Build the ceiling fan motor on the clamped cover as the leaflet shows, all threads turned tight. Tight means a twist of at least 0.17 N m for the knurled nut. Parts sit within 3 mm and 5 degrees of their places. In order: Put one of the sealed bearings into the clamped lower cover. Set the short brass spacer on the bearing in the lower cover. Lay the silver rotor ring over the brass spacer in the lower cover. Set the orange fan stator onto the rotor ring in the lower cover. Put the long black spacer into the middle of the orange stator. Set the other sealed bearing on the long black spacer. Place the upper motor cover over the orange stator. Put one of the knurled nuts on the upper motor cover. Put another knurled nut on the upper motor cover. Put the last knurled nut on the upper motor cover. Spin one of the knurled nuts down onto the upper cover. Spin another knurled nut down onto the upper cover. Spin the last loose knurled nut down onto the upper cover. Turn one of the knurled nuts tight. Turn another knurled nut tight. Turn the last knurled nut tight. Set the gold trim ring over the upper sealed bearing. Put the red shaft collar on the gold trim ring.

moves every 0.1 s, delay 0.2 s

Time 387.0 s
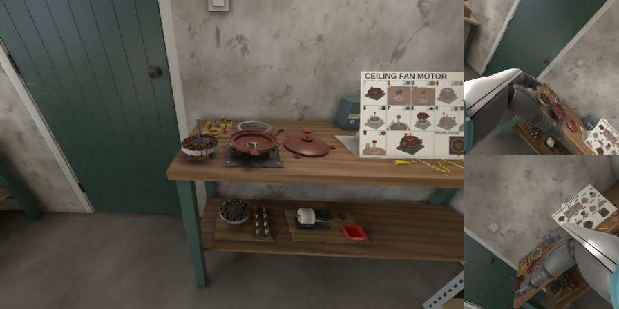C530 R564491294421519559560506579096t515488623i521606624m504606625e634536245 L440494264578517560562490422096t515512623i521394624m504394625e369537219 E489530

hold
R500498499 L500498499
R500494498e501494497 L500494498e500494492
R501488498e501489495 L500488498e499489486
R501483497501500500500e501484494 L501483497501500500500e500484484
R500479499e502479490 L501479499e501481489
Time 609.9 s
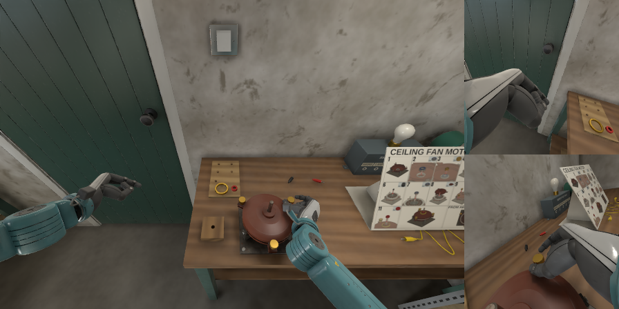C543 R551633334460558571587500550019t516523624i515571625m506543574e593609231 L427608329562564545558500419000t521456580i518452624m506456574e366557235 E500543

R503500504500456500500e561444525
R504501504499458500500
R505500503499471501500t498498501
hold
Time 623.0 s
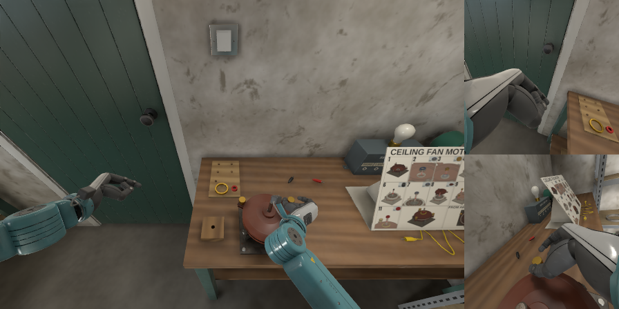C543 R550626331488557581599500515021t515522625i515572625m506544573e574615232 L428608329562564545558500419000t521456580i518452624m506456574e366557235 E500543

R495476488499469497500e557480490
R494480490500466497500e562471495
R494482491500466497500e563463501
R494485491500467498500e561456505
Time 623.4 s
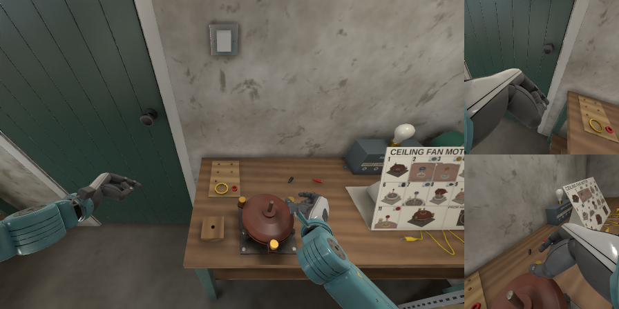C543 R548617325462559571587497549020t515522625i515571625m506543574e590611229 L427608329562564545558500419000t521456580i518452624m506456574e366557235 E500543

R494487492500467498500
R494491491499466497500
R494493491499466497500
R493496490499466497500
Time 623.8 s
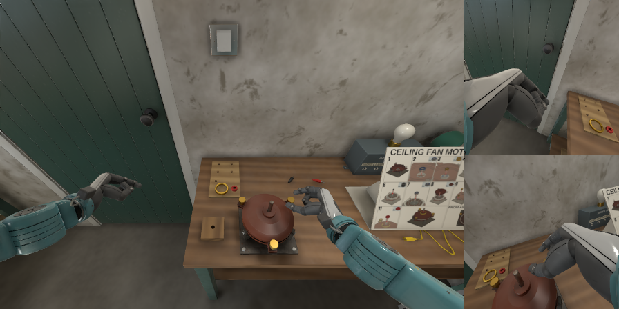C543 R543611320433562542549494587020t515522625i515571625m506543574e620587232 L428608329562564545558500419000t521456580i518452624m506456574e366557235 E500543

R493498491500467498500
R495499493500473498500
R496499496500479499500
R496500496499481499500
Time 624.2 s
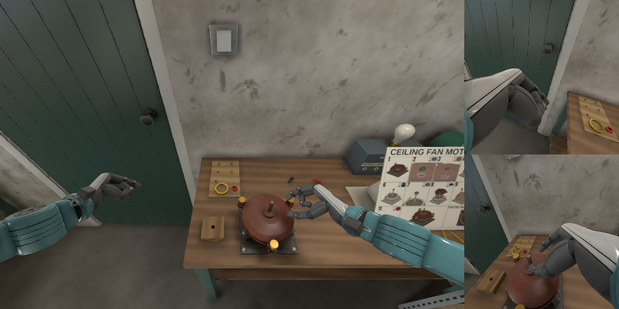C543 R540610314424565508505493600020t515522625i515571625m506543574e630568240 L427608329562564545558500419000t521456580i518452624m506456574e366557235 E500543

R496500496499482499500
R497501497500484498500e500485517
R496503497500485498500
R495503496500485499500
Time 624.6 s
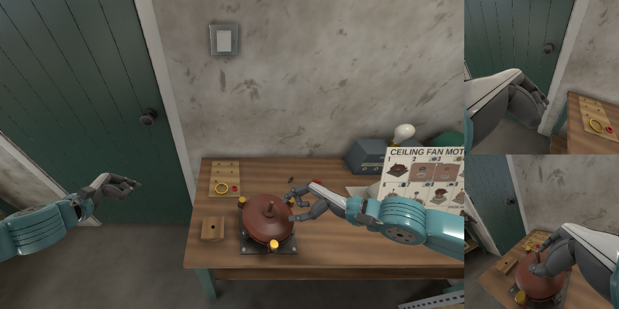C543 R538610312426566489480494598020t515522625i515571625m506543574e631559248 L428608329562564545558500419000t521456580i518452624m506456574e366557235 E500543

R495503496500485499500e495510508
R492506494500479498500e491520510
R490512491499471497500
R488515491499467498500
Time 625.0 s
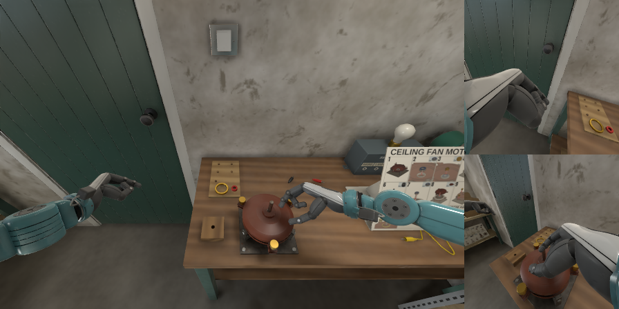C543 R537611310431568475461494592020t515522625i515571625m506543574e630560251 L428608329562564545558500419000t521456580i518452624m506456574e366557235 E500543

R488519490500466498500
R488521490500466497500
R488523489500467497500
R490524490500473497500
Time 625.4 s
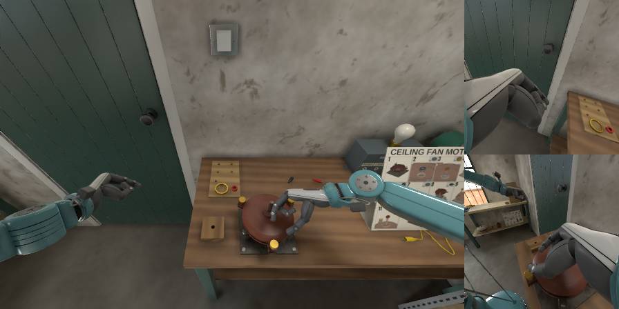C543 R532619304456570444420497560020t515522625i515571625m506543574e618573264 L427608329562564545558500419000t521456580i518452624m506456574e366557235 E500543

R492524491500481498500
R495523493500490498500
R498522494500496499500
R499515496
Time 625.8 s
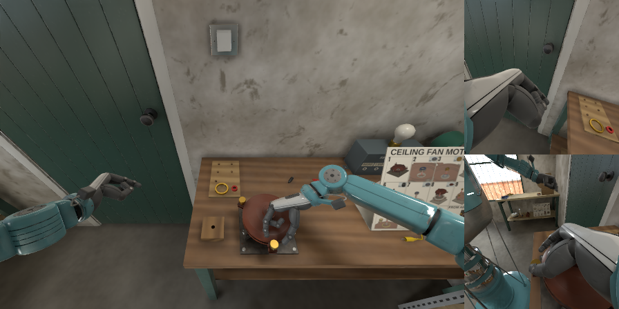C543 R530629300476570433406500534020t515522625i515571625m506543574e608580272 L428608329562564545558500419000t521456580i518452624m506456574e366557235 E500543

R500507498
R500501500
hold
hold
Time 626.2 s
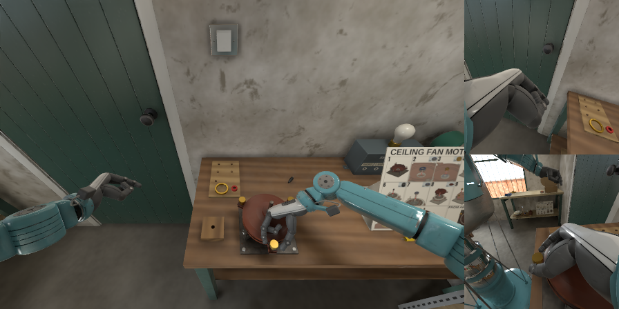C543 R529633299477570433406500533020t515522625i515571625m506543574e607581272 L428608329562564545558500419000t521456580i518452624m506456574e366557235 E500543

Rt500505500i500496500
Rt500506500
Rt500506500i500495500
Rt500505500i500495500
Rt499500500i500495500
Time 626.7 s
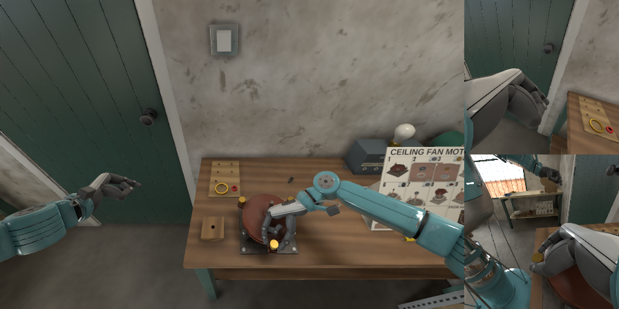C543 R529633299477571433406500533014t516527625i515568625m506543574e607581272 L427608329562564545558500419000t521456580i518452624m506456574e366557235 E500543

Ri500495500
Ri500497500
Rt501513497i501491497m500500499
Rt502526492i503480492m500500497
Rt504536485i506470485
Rt504534485i506470486m500500497
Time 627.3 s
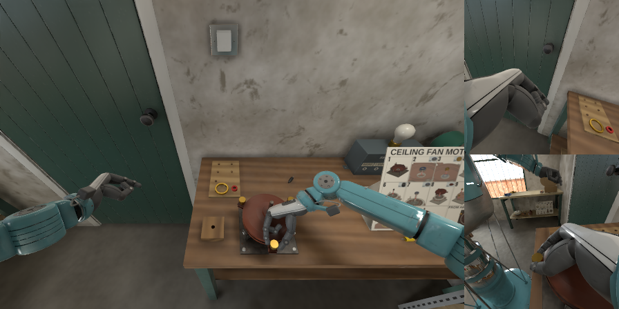C543 R529633299477571433406500533010t515528625i515563625m506544573e607581272 L427608329562564545558500419000t521456580i518452624m506456574e366557235 E500543

Rm500500497
Rm500500497
Rt504533486i506470486m500500497
hold
Rm500500497
hold
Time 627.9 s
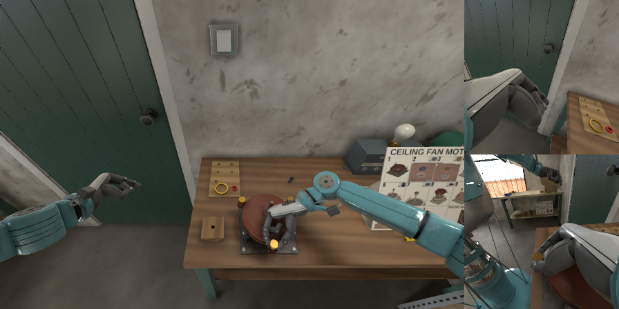C543 R530633299477571433406500533008t515530624i515562625m506544567e607581272 L427608329562564545558500419000t521456580i518452624m506456574e366557235 E500543

R500500501500501500500m500500497
R501500500500512500500e513495489
R503500499500526500500m500501498
R504500498500534500500
R503501497500536500500
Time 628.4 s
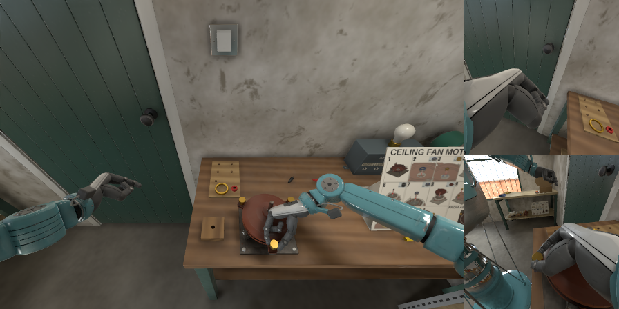C543 R530634299466571438413500549009t515530624i515562625m506544564e612580267 L427608329562564545558500419000t521456580i518452624m506456574e366557235 E500543

R503501497500533500500
R502501497500528500500
R502501498500525499500
R501500498500522500500
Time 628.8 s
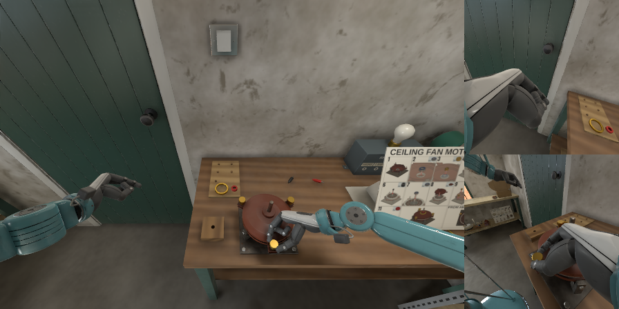C543 R530634299442571461444500583009t515530624i515562625m506545563e623574254 L427608329562564545558500419000t521456580i518452624m506456574e366557235 E500543

R500500497500518501500
R499500497500515501500
R499500498500515500500
R500500498500514500500
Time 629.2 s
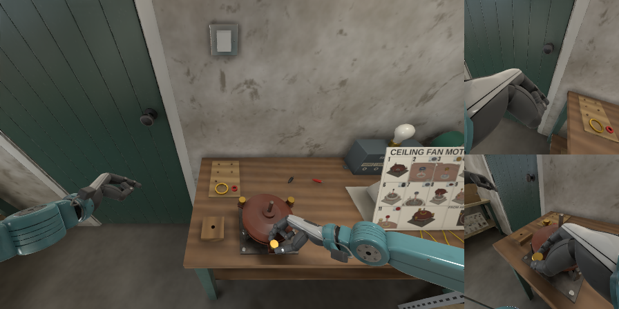C543 R530633298433571478469500595009t515530624i515563625m506545563e625574247 L427608329562564545558500419000t521456580i518452624m506456574e366557235 E500543

R500500499500509500500
hold
hold
R498500498500511500500e494514482
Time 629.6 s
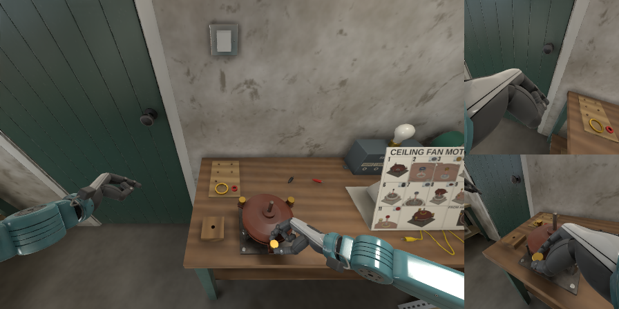C543 R530633298430571487481500598009t514530624i515563625m506545563e624579239 L428608329562564545558500419000t521456580i518452624m506456574e366557235 E500543

R498500497500522500500
R498500496500528500500
R498500496500529500500
R498500497500529500500
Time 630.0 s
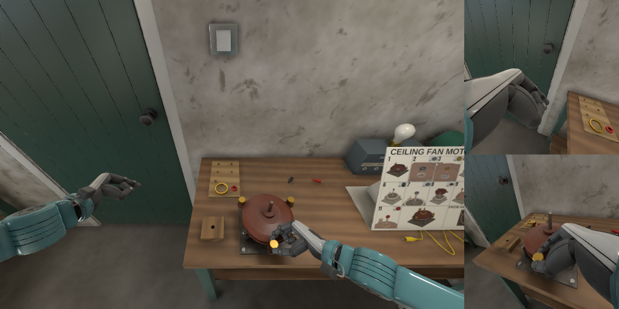C543 R530633298430571504506500600009t514530624i515563625m506545563e619589226 L427608329562564545558500419000t521456580i518452624m506456574e366557235 E500543

R498500497500527500500
R499500498500518500500
hold
hold
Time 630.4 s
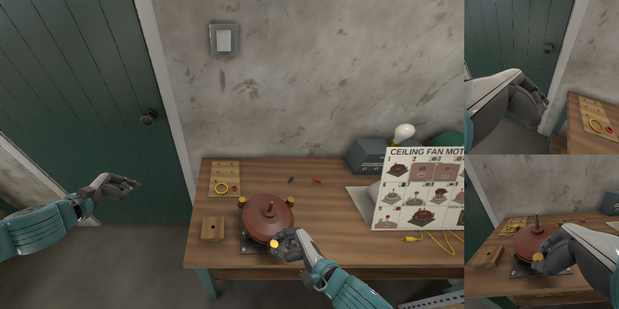C543 R530633298435571528540500592009t514530624i515563625m506545563e601601208 L428608329562564545558500419000t521456580i518452624m506456574e366557235 E500543

hold
Rt503517495i503484495
Rt499500500i500499500
Rt500499500i500501500
Rt500499500i500501500
Rt500499500i500501500
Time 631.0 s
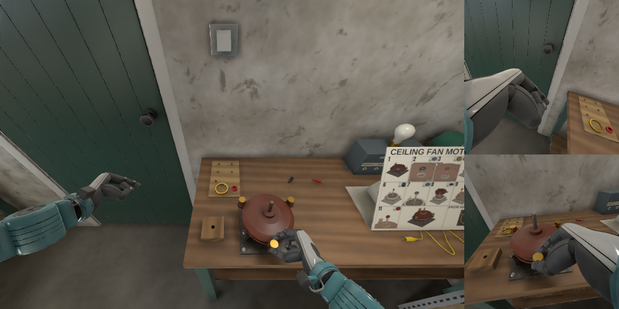C543 R530633298435571529541500591011t513529624i515564626m506545563e600601207 L427608329562564545558500419000t521456580i518452624m506456574e366557235 E500543

Rt500498500i500502500
Rt501494500i500506500m500498503
Rt502494500m500498505
Rt502497500i500503500m500498507
Ri500503500m500500506
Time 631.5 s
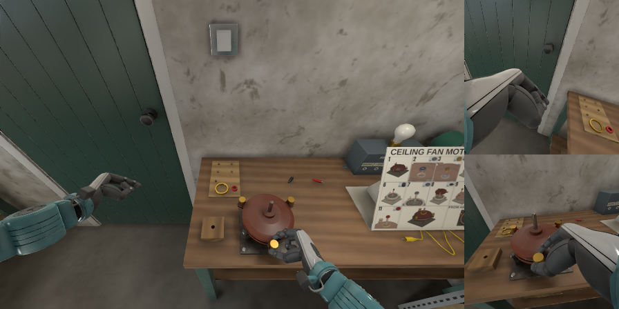C543 R530633298435571529541500591015t513526624i515567626m506544564e600601207 L427608329562564545558500419000t521456580i518452624m506456574e366557235 E500543

R500500500m500500503
R500499500t500501500i499503500m500500502
R500499501500490500500m500500502
R499499504500472500500i499502500m500500502
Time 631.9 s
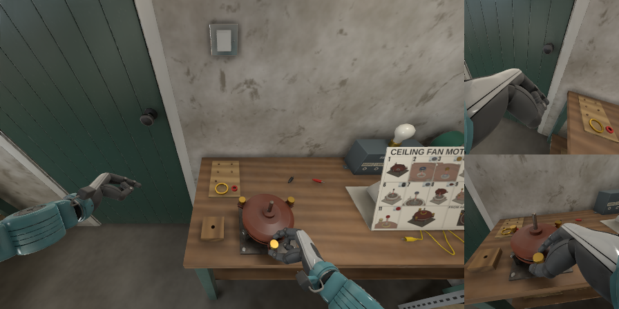C543 R530633298435571529541500591018t515523624i516569625m506543571e600601207 L428608329562564545558500419000t521456580i518452624m506456574e366557235 E500543

R501500505500463500500m500501502
R503500505500467500500
R502500504499472500500i500502501e529461552
R501500503499474500500e518466548
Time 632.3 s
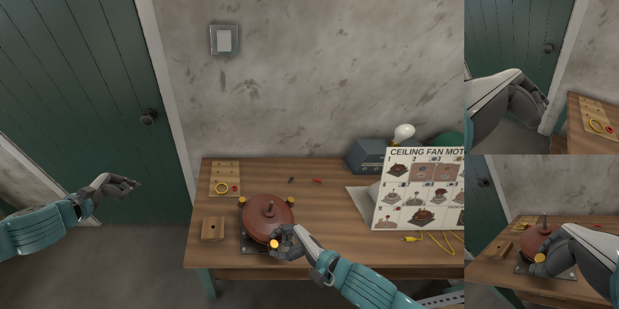C543 R529633298430571507510500599018t515523624i515570625m506543573e616592223 L427608329562564545558500419000t521456580i518452624m506456574e366557235 E500543

R501500504500477500500e511471543
R501501504500480500500m500500501e505477537
R501501504499481500500e500486529
R500500503499481500500i500501500e496497519
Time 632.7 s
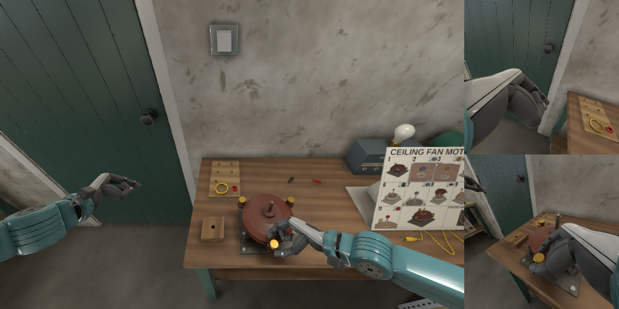C543 R530633298432571481473500596019t515523624i515571626m506543574e625578243 L428608329562564545558500419000t521456580i518452624m506456574e366557235 E500543

R498500503500479500500e490511513
R496501504500469500500
R495500503500459501500i499499500
R494498504500455501500
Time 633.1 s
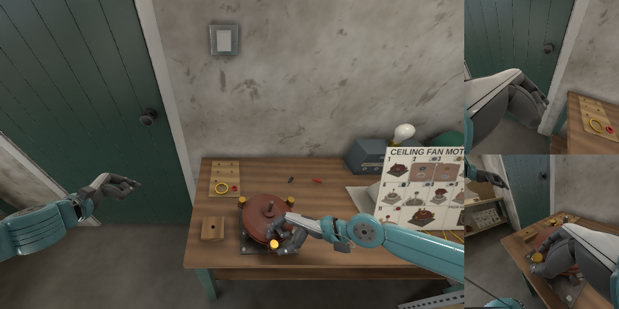C543 R530633299443571460443501582019t515523624i515571626m506543574e621578254 L427608329562564545558500419000t521456580i518452624m506456574e366557235 E500543

R495498503500458500500i500499500
R498498501500474500500
R500499499500490500500
hold
